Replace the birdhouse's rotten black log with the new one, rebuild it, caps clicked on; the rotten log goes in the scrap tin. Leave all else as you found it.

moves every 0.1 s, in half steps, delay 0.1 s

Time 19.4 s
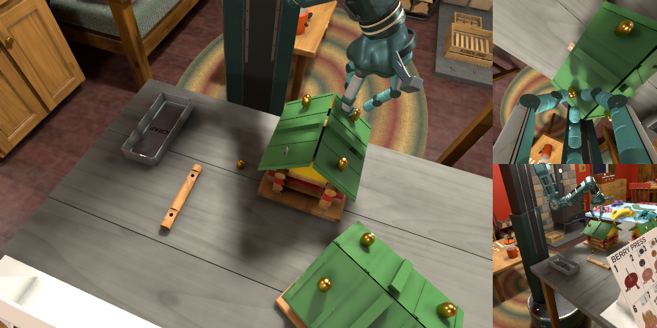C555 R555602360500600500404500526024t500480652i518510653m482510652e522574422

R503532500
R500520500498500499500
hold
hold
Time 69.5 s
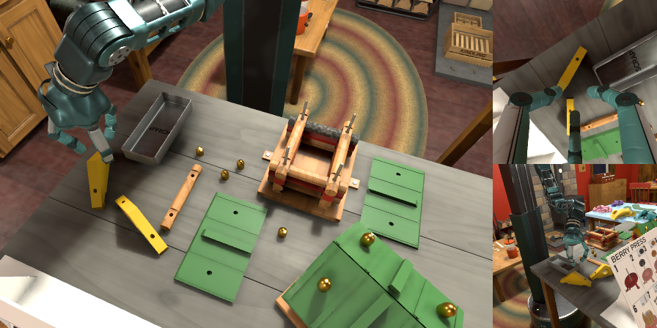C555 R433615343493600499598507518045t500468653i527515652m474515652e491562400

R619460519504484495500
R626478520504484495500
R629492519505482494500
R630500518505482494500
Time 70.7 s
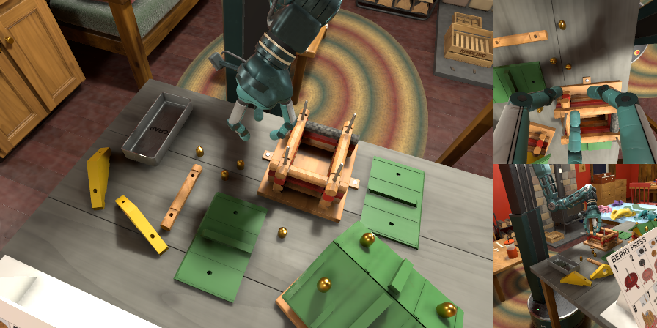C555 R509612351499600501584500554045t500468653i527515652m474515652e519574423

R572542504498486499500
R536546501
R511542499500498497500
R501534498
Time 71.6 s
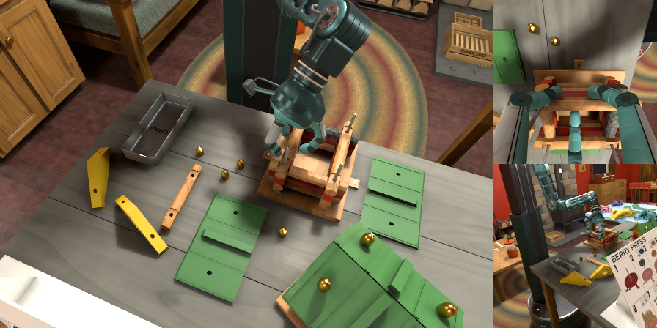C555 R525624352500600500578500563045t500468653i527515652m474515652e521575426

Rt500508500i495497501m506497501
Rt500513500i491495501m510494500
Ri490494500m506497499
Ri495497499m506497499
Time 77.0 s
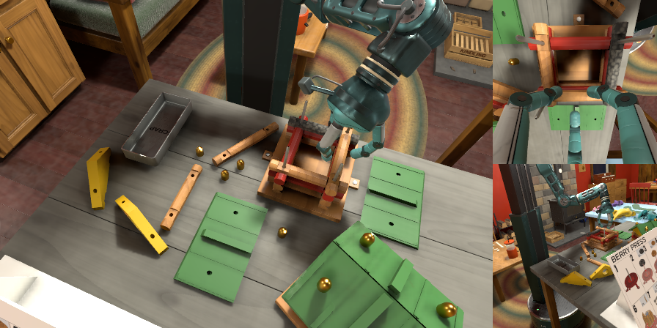C555 R548617343499600500578501562046t500468653i527516653m473516652e532570411

R499530502
hold
R500506500
hold
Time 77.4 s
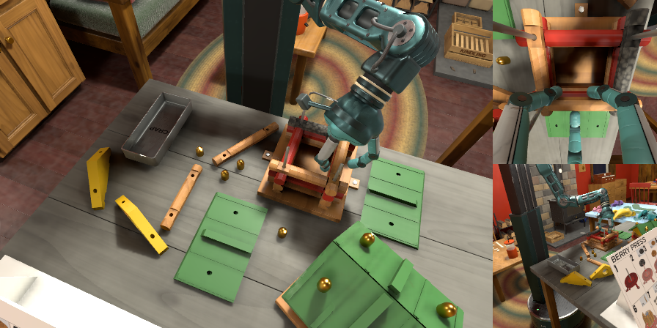C555 R548624343500600500578500563046t500468653i527516653m473516652e532570412

hold
Rt500505500i496498500m503498500
Rt500510500i491495500m508495500
Rt500512500i489494500m510494500
Rt500502499i498499499m502499499
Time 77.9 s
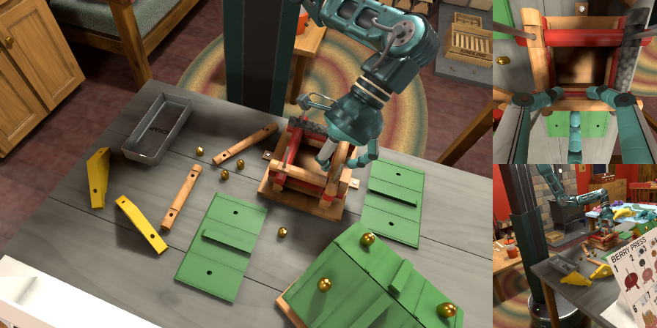C555 R548624342500600500578500563039t500473653i524514653m475514652e532570412

Rt500504498i494497497m506497498
Rt500507496i491495495m510494495
R500494500t500509497i489494495m511493495
R500470500
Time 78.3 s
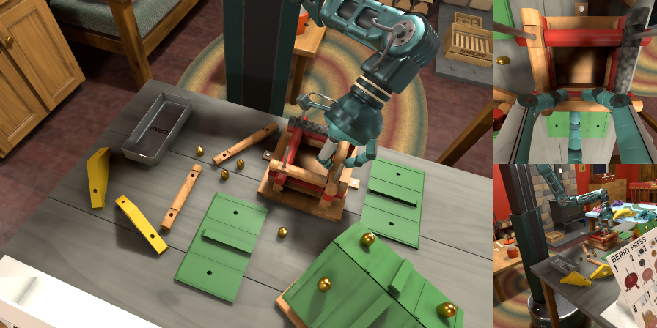C555 R548624342500600500578500563027t500479651i518510651m479512652e532570412

R500448500i493496497
R500434500
R500430500t500503499
R501432498
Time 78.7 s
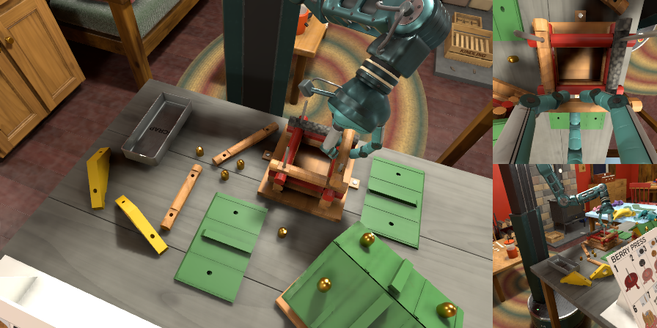C555 R548616343500600500578501563023t500482650i515509650m479512652e532570411

R490442502501502498500
R466460511501508496500
R433478523502518491500
R399496539500526487500
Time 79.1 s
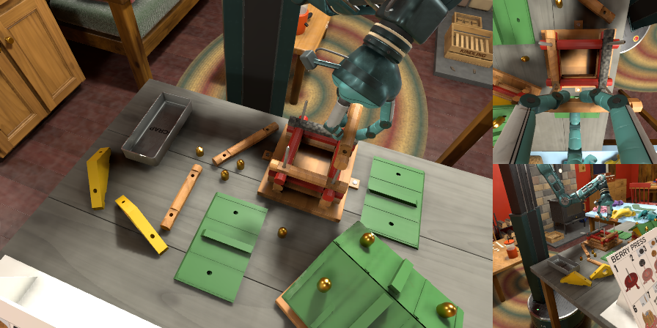C555 R547603343501600500579500562023t500482651i515509650m479512652e532569410

R380508550499532486500
R373520555499536489500
R377530557498538493500
R381540558497538497500
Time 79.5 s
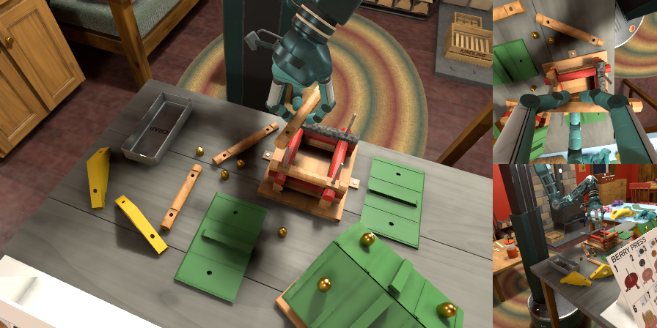C555 R523602353511599497590491542023t500482651i515509650m479512652e521574420

R387550557499538502500
R394562558501538506500
R402576554502536510500
R416594550504532511500
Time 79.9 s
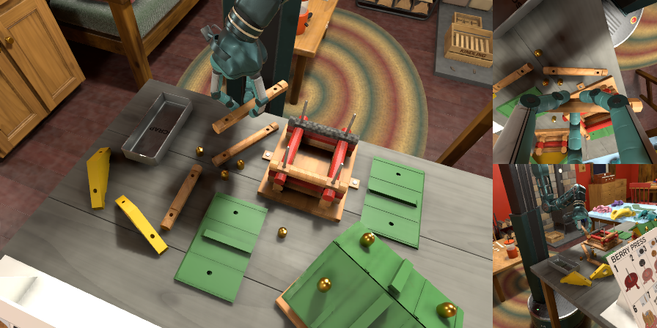C555 R499612366510599493598491516023t500482651i515509650m479512652e517576435

R434604540504526511500
R459606526504518508500
R477594512503510505500
R491570505
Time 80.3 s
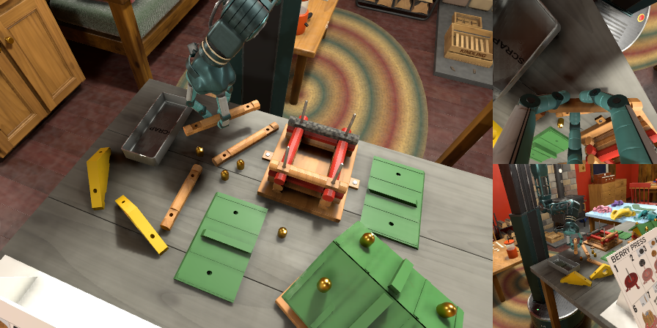C555 R485632375504600495600496496023t500482651i515509650m479512652e518576441

R497542500
R500520500
hold
R500502500
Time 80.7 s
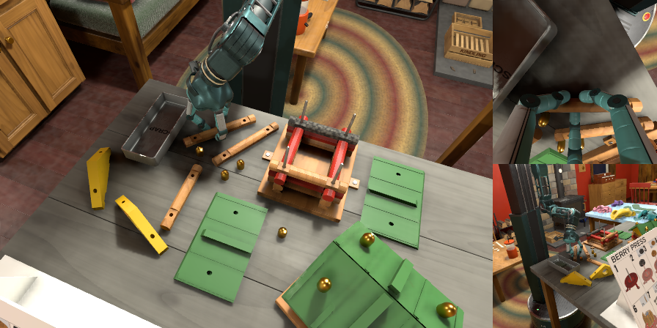C555 R483642376503600496600497494023t500482651i515509650m479512652e518576440

hold
Ri495497498m510494496
Rt500497500i501500500m505497498
Rt500490502i508505502m498501500
Rt500487502i512507502m494503500
Rt500488502i512507502m494504500
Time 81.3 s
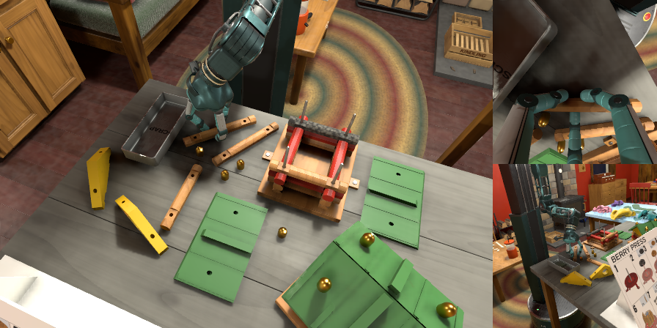C555 R483642376503600496600497495031t500476652i519511651m478513652e518576440

Rt500494500
Rt500498500i503502500m498501500
hold
R500492500i499500500
R503464500500498500500
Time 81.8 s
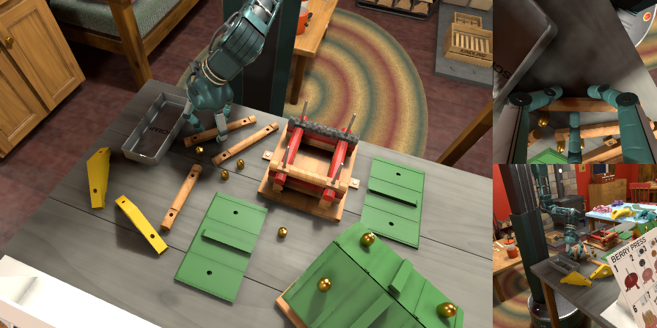C555 R483642376502600496600497495047t500468652i528516652m473516652e518576440

R515434504498492499500
R538410507498480499500
R564402510497466497500
R585408510495452496500
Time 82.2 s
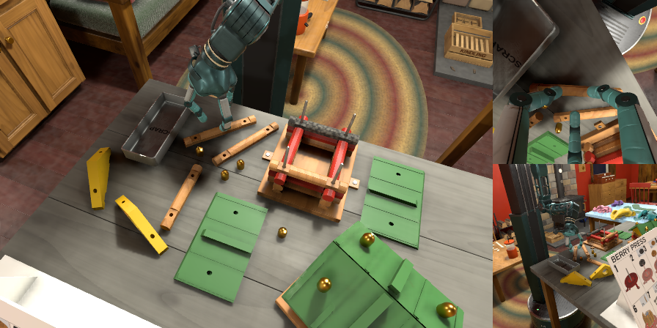C555 R487629376503600495600497501047t500468652i527516652m473516652e519575444

R600418507495442496500
R611430500497436497500
R617442492500432500500
R622452483502428501500
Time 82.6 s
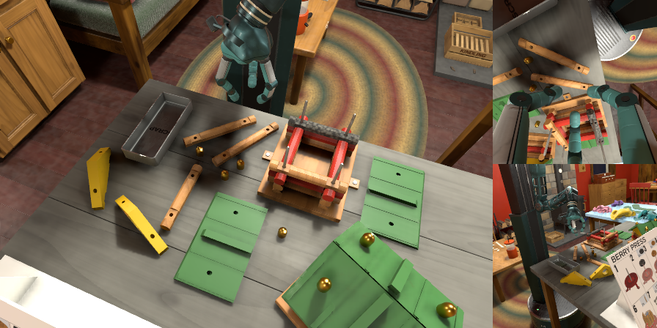C555 R507611377506600493592497539047t500468652i527516652m473516652e517575450

R625468473503426503500
R627492464504428508500
R617522461502434510500
R591562463502448507500
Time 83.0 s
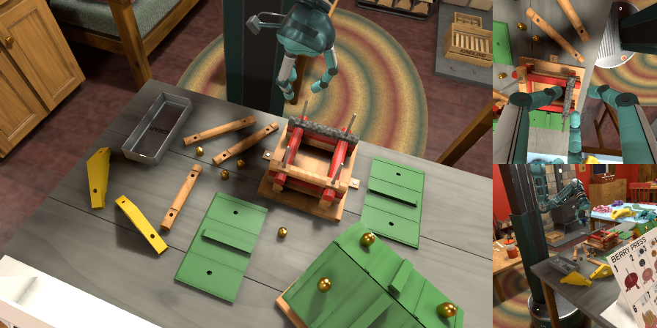C555 R529604373505600498566498576047t500468652i527516652m473516652e517576441

R560590471502464504500
R530594486500482500500
R509580495498494499500
R503558500
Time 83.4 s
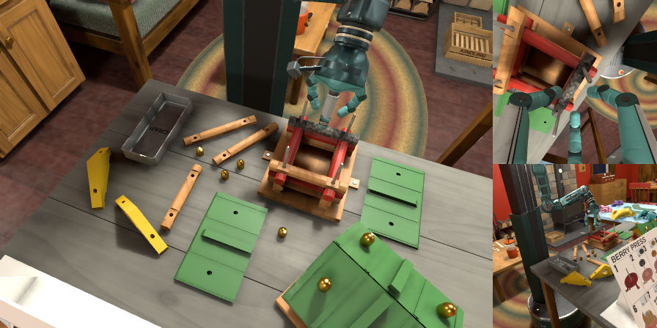C555 R545618366499600501537499593047t500468652i527516652m473516652e519576437

R501536498
hold
R500508500
hold
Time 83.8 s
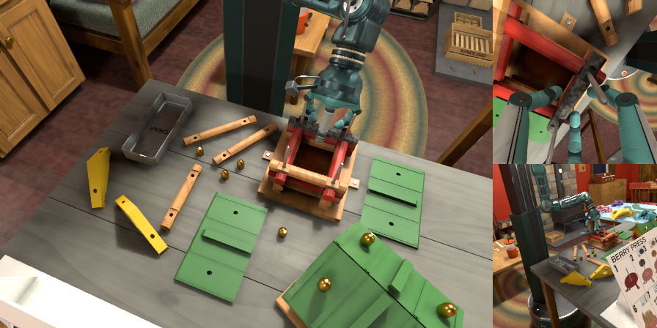C555 R546627366500600500536500593047t500468652i527516652m473516652e518576438

hold
Rt500504500i496498500m503498500
Rt500510500i491495500m508495500
Rt500512500i490494500m510494500
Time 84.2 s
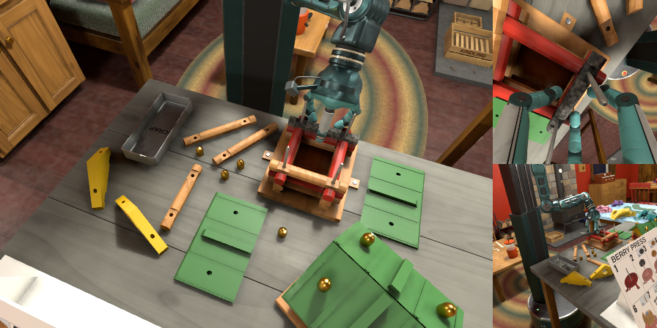C555 R546627366500600500536500593045t500469652i527515652m473516652e518576438

Rt500505500i496498500m504497500
Rt500503498i495497498m504498498
Rt500506496i492495495m507496496
R500492500t500509496i490494495m509495495
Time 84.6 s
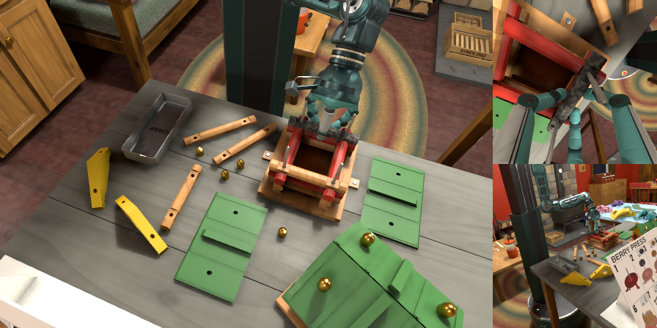C555 R546627366500600500536500593030t500476653i520511653m480512652e518576438

R499470502500498500500i492495497
R499450502t500510497i494496498m505496498
R500438500i495496498m504497499
R500434500t500510496i496496497m503497499
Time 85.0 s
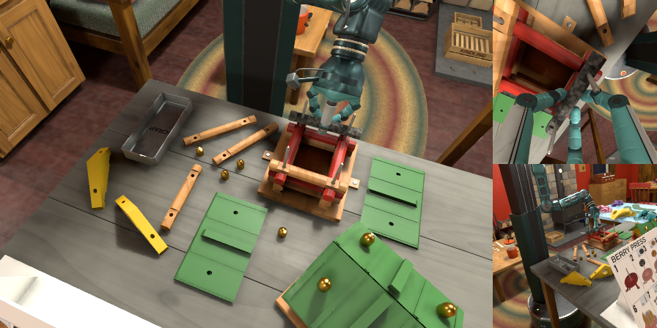C555 R545621366500600500536500593024t500476652i516509651m484509650e518576438

R500432500i496496497m503497499
R498436499i496496498m503496499
R496444499500502500500i496495498m503496499
R480460502502508501500i496495498m503496498
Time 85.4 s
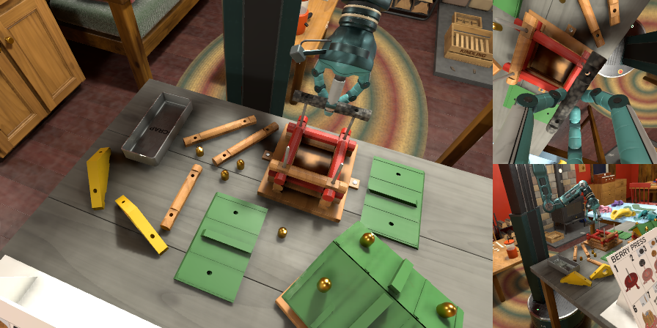C555 R545606366500600500536500593024t500476652i516509651m483510651e520576435

R448482504500522503500i496495498m502495498
R413502506499538504500i497494498m502495498
R386516511501550506500i497494498m502495499
R373524510499556507500i497494498m502495499
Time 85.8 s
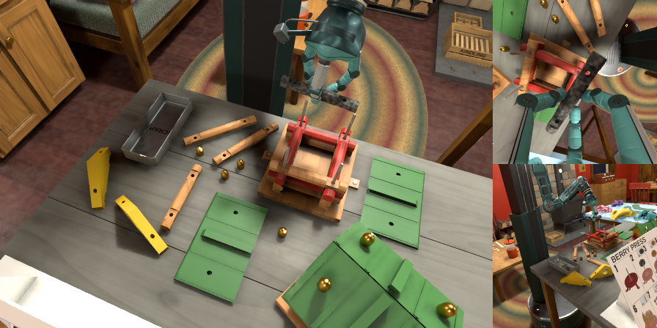C555 R535601367499600500549501587024t500476652i516509651m483510651e519576435

R370530511498560509500i497494498m501495499
R370534511498560509500i498494498m501495498
R373536510497560510500i498494498m501495498
R373538510497560510500i498493498m501494498
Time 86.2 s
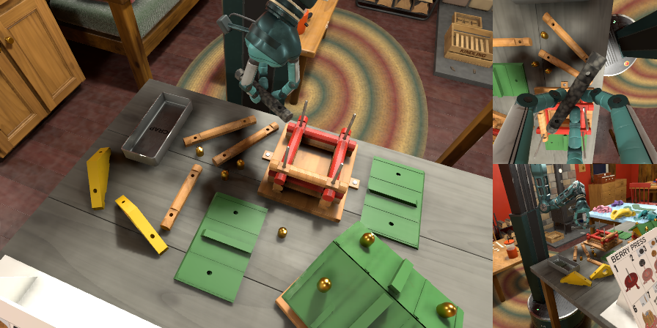C555 R508606370495600501580504559025t500476652i516509651m483510651e517576440

R373540510496560512500t500510496i498493498m501494499
R370542511497560513500i498493498m500494499
R372544509497560513500i499493498m500494499
R376546507496558512500i499493498m500494499
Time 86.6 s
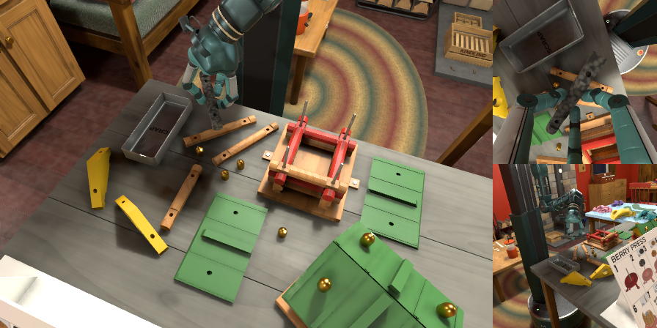C555 R482614373489599503598511519025t500476652i516509651m483510651e518576438

R380552508494558513500i499493498m500494499
R393552508496552512500i499493498m500494499
R422548507497538510500i499493498m500494499
R453538503498522506500i499493498m500494499
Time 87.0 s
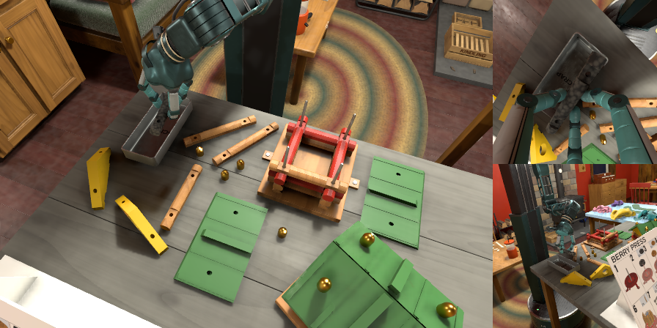C555 R457624376483598506596518479025t500476652i516509651m483510651e513575428

R480522499i499493499m500494499
Ri499493499m500494499
R501502498499500502500t500511495i499493498m500494499
Ri498493498m500494499
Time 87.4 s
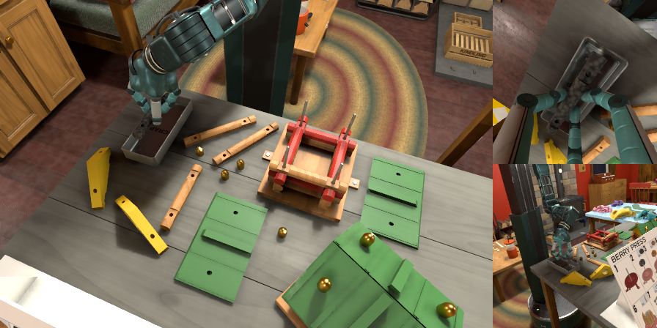C555 R451629377482598507593519469025t500476652i516510651m483510651e510574425

Ri498493498m500494499
R500508497502500501500i499493498m500494499
R501526493503502503500i499493498m500494499
R500542490i499493498m500494499
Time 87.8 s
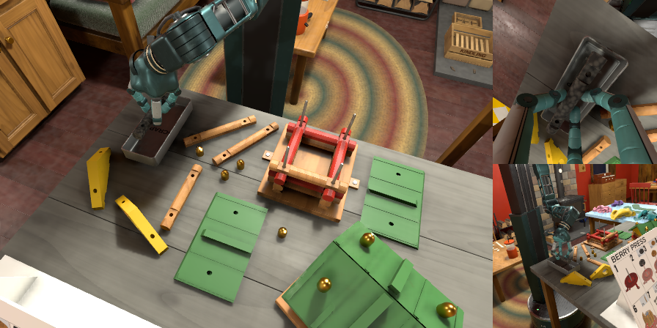C555 R451629377481598506593520469025t500477652i516509651m483510651e510574425

R501546493i499493499m500494499
R500542497i499493499m500494499
R500532500499500502500i499493499m500494499
R500520500i498493498m500494499
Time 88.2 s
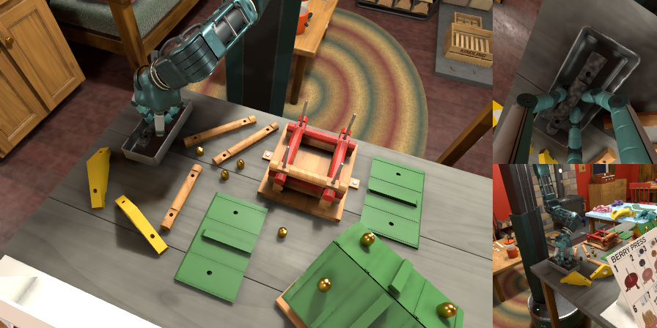C555 R451638375480598508592521468025t500477652i517510651m483510651e509574423

R500510500i498493498m500494499
R500504500i498493498m500494499
Ri498493498m500494499
Ri498493498m500494499
Rt500506498i499496499m500496500
